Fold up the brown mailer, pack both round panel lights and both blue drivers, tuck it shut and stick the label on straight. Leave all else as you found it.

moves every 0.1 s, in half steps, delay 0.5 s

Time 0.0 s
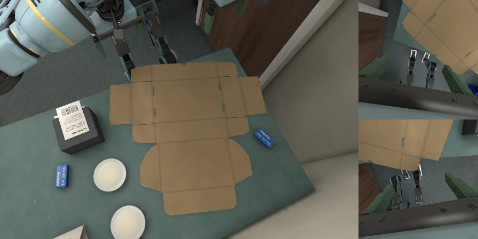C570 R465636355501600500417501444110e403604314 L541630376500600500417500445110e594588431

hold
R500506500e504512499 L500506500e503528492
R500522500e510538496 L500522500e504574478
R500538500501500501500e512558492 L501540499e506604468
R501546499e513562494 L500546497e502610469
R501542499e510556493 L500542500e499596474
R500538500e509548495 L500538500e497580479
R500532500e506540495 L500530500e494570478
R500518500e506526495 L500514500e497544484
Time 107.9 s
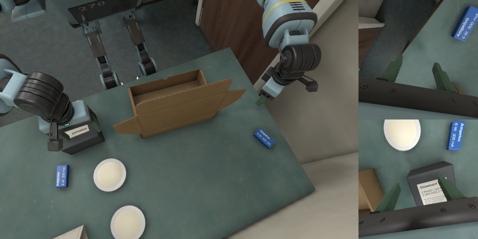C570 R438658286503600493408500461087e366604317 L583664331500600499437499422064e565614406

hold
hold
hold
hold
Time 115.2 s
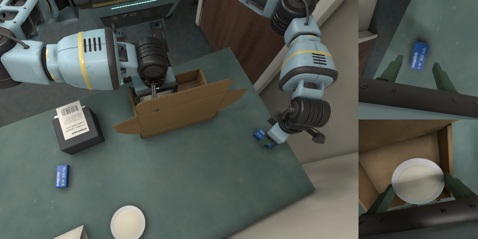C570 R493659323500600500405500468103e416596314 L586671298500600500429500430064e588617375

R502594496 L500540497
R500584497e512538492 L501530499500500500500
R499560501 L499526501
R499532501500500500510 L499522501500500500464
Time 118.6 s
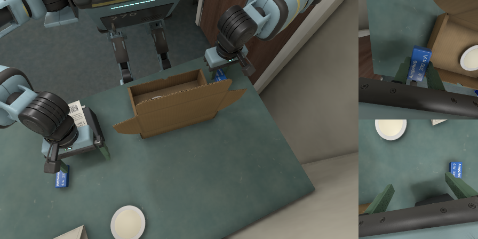C570 R449661261512592462405500469110e371605320 L531655341500600501406501465033e596606388

R569526433e603524486
R549520453496500498500
R530510476
hold
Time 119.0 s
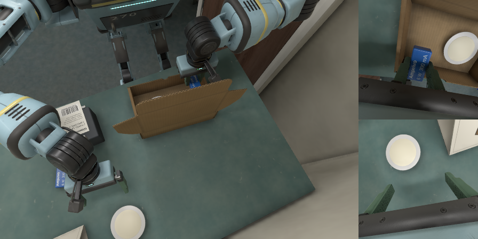C570 R464668241514589458405500469110e392611312 L519658339500600500405500468033e587605377

hold
hold
R499514499 L500538500
R496530498499500499500 L500578500501502501500
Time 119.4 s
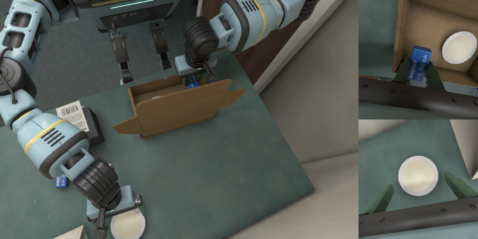C570 R472672232514589456405499469110e408616310 L519658339500600500405500468033e587605376

R499534496 L500592500
R502528493 L499584501
R505524490 L499558501
R503520489500500500489 L500532500499500499510
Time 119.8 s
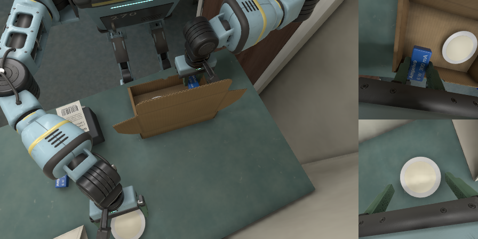C570 R473673232514588455405500469110e409616309 L519661339500600500405500468033e587606376

R502514493 L500514500
hold
hold
hold
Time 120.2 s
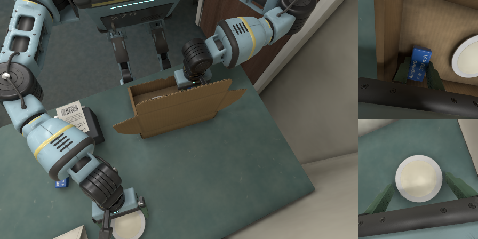C570 R473679230515588455405500469110e410620309 L519679339500600501405500469033e587616375

R500504500500500500495
L500490500e501488501
L501446499e503464506
R499496501e499502499 L507402499501498501500e505446514
R486460515e473470500 L524386503503488506500
R473422533 L543392509505476509500
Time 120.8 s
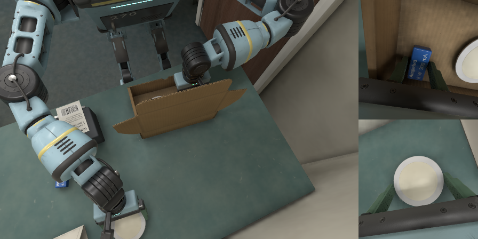C570 R473680229515588455405500469103e411621309 L519681339501600500405501469043e587617374

R454426557 L564412518508466512500
R444454575503500500500 L577434520508458515503
R436466584 L587442516509452516500
R434462591 L591440512510448518504e541496582
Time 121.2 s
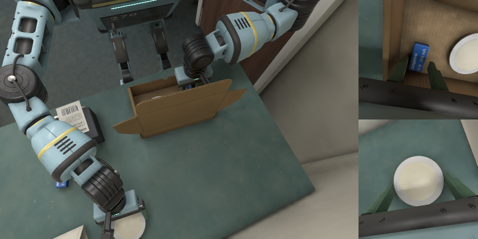C570 R472680230515588455405500468103e408619309 L520666339499600501405499468043e589608378

R434460600 L592442501512444519500e533494575
R436464606 L587446489512442522500
R442468609e412480549 L581454468512442522500
R451472613 L571462447512442519505
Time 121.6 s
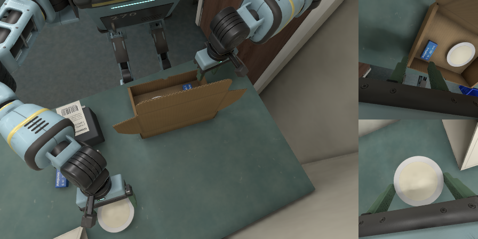C570 R460665245515588455405500469103e387609313 L538646343486599504421492439046e600605394

R467478619 L561470427512442519500
R485484624 L553476407512442519500
R515492618e494486508 L544480391510442520500
R546498612e532470485 L535484380510442520506
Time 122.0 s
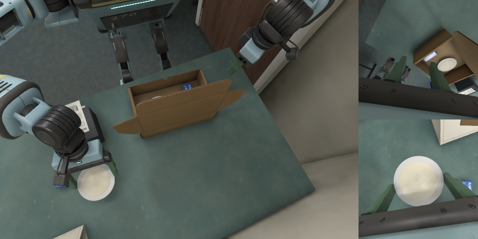C570 R448658265515588455405500469103e366605322 L555635342470595503452488413049e605605407

R573504599e571464463 L526488391509452516500
R592508584e606464451 L519490413507462510500
R607510568e630464450 L510492445503476506500
R613512554e641472459 L503498476500490503500
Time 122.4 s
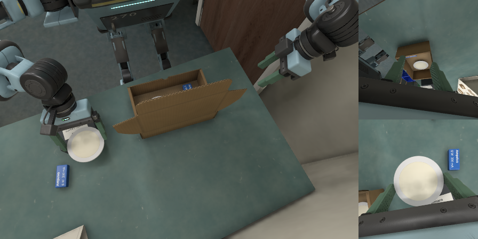C570 R443653294515588455405500469103e358603329 L569627322454588493502493400054e601604398

R618512545e643480471
R620512538e641488484
R606510528
R580508520
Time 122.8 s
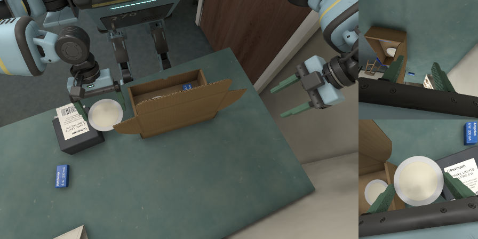C570 R462655312515588455405500469103e380595319 L574624303448584484530501405060e593602385

R546504512
R517502504
R503500500 L499500501
hold
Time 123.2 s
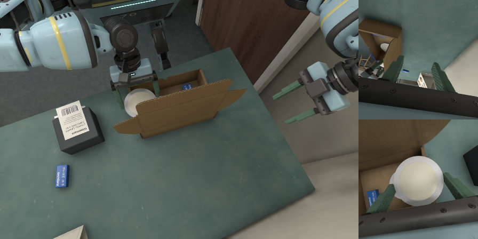C570 R487657321515588455405500469103e410592315 L574625303448584483531501405060e593602385

hold
R499518501
R500548503500502500500
R500568503
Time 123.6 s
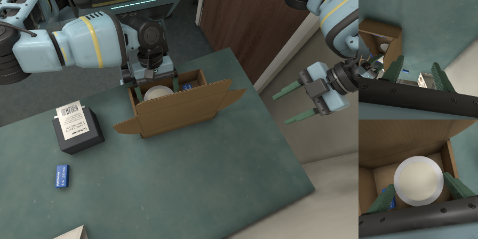C570 R494658322515588455405500469103e417593315 L574625303448584483531500405060e593602385

R499574501
R499560501
R500538500500500500510e511518498
R500518500e506502500
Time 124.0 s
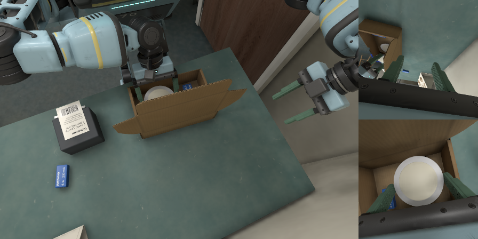C570 R494661323515588455405500469103e418595314 L574625303448584483531500405060e593602385

R500506500e504500502
hold
hold
R497470500
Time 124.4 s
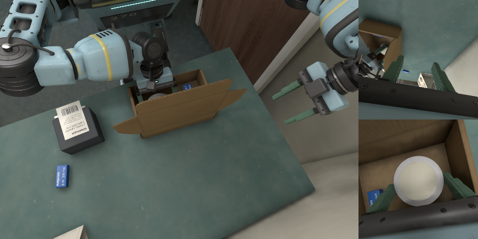C570 R494675323515588455405500469104e421603313 L574625303448584483531500405060e593602385

R496422498
R474406486
R442424469501500501500
R418448453
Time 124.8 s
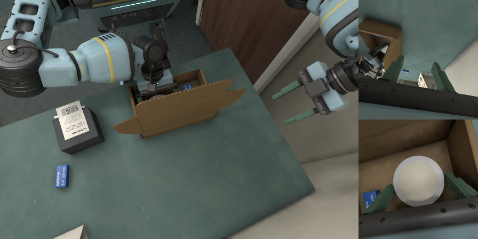C570 R493676323515588455405500469110e421603313 L574625303448584483531500405060e593602385

R407470447e378494510
R402486445503500500500e376506517
R400490445503502500500
R400492445504502502500
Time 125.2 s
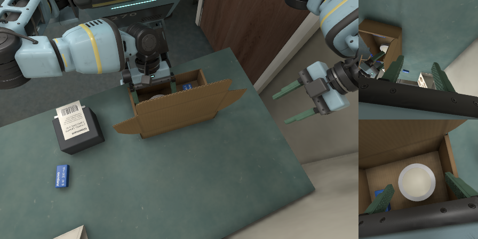C570 R485658318514588455405500469110e410594314 L574625303448584483531500405060e593602385

R401494444504502502496
R404496441507504502500e404526543
R404500438508504503496e421522544
R409506431512506505500
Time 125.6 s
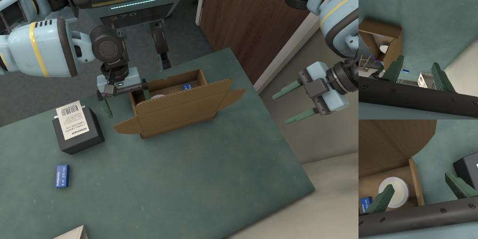C570 R463655306514589457405501470110e382595318 L574625303448584483531500405060e593602385

R416514425517506504493
R429526418521508505500
R440536412525510507490
R451546412528510507500
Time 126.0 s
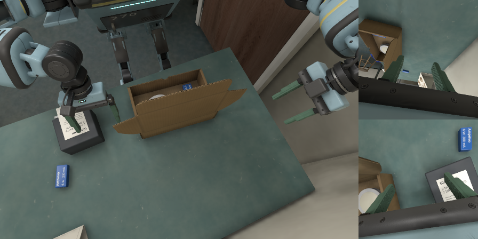C570 R444654294512591461404501472102e361601327 L574625303448584483531500405060e593603385

R458554414531512507480
R466552429529512509500e557512459
R474544450522508507500e551506467
R485526471514506504500e532506482
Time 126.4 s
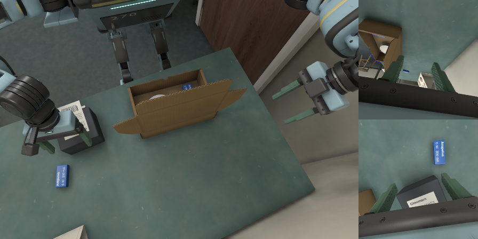C570 R428659277507597476403502478085e357607329 L574625303448584483531500405060e593602385

R493510490
hold
R500498500
hold
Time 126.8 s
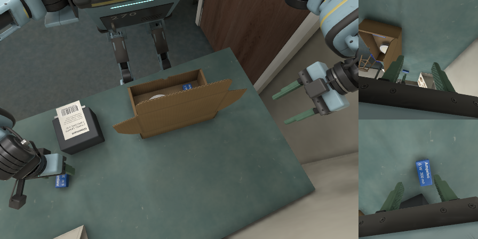C570 R419671261501600499401501486065e368609321 L574625303448584483531500405060e593602385

hold
R497518511
R489534521
R491536516
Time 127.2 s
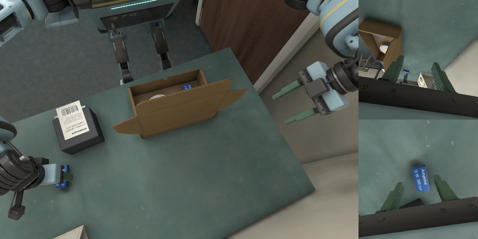C570 R419672260500600500401500487065e369610320 L574625303448584483531500405060e593602385

R497530505
R500528500
R500526500499500501464
R500516500
hold
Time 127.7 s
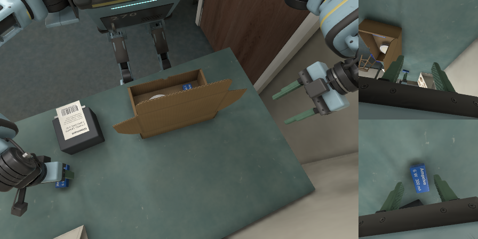C570 R417677263500600500401500487065e366612321 L574625303448584483531500405060e593602385

hold
hold
hold
R500500500500500500495
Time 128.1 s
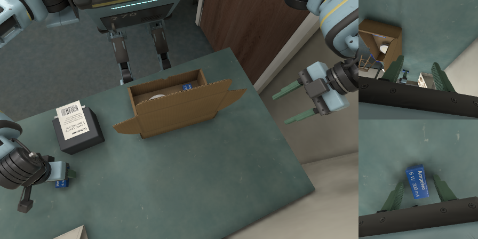C570 R417682263500600499401500487041e367614321 L574625303448584483531500405060e593602385

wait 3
R500490500
R500446503500498500500
R498402510500496500500
R500388530501494499500e483456518
R507398553503494500500e479458522
R524430578501494501500e478468523
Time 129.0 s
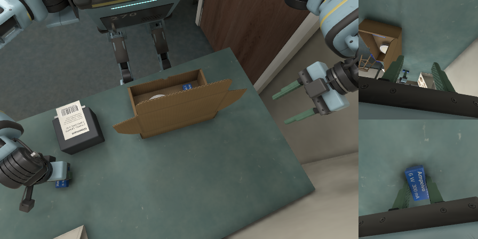C570 R417680263500600499401500487033e366614321 L574625303448584483531500405060e593602385

R544460597500494500500
R561480604503494500500
R570488601503494500500
R578496596501494499500e523480490
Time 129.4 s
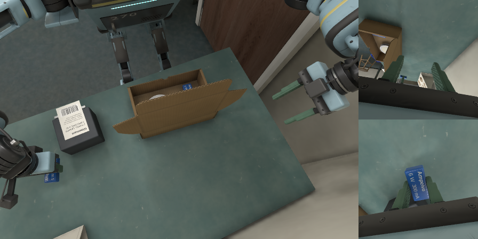C570 R418657271500600499401500483033e363606324 L574625303448584483531500405060e593602385

R587498591501496499500e542474481
R593500583501496499500e557476473
R598502576501496499500e574478469
R601502568500496500500e587476468
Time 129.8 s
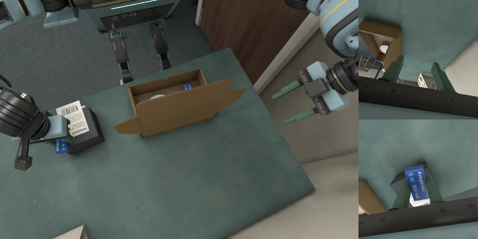C570 R430653291499600499402499479033e361602327 L574625303448584483531500405060e593602385

R607504562501496499500e599476470
R609504555501496499500e608478476
R612504550500496500500e616480482
R614506546500496500500e618488488
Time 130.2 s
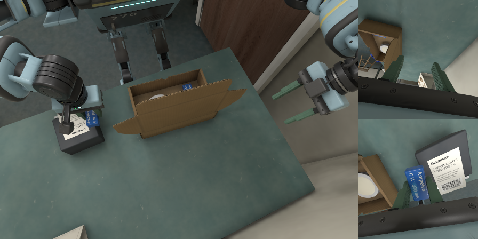C570 R452653311500600499403500475033e373597322 L574625303448584483531500405060e593602385

R615508544501496499500e621494497
R615510542e617500505
R614512540499496499500e615506512
R613514539e615510520
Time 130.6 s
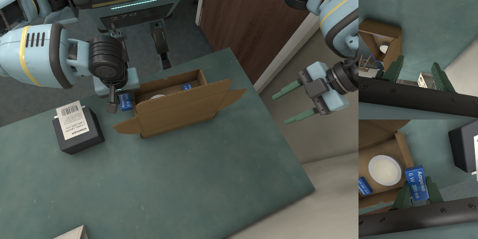C570 R476654323499600499404499472033e397591316 L574625303448584483531500405060e593602385

R610516539e610514527
R590516532501498499500e589516527
R564512520
R532506509499498499500
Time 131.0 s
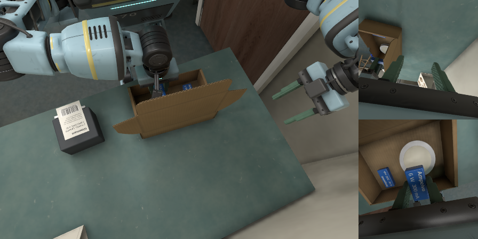C570 R499656331499600500405499470033e423591317 L574625303448584483531500405060e593602385

hold
hold
hold
hold
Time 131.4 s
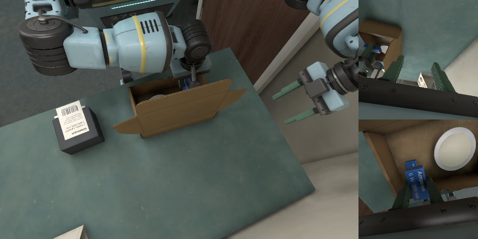C570 R518660339499600500405499469033e443594323 L574625303448584483531500405060e593602385

hold
hold
R499500499
hold
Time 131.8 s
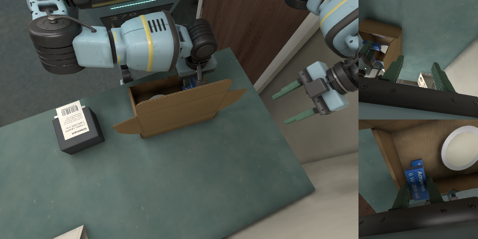C570 R520660339500600499405500468033e444594323 L574625303448584483531500405060e593602385

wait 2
R500528500
R501556499
R501568499500498500500
R501564499
R500548500
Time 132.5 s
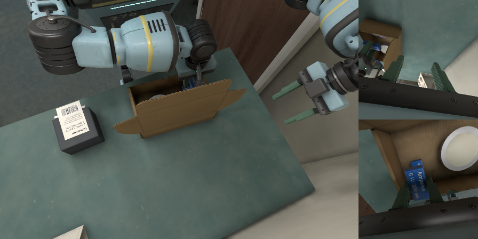C570 R520660339500600499405500468033e444594323 L574625303448584483531500405060e593602385

R500530500500500500510
hold
R499502499
hold
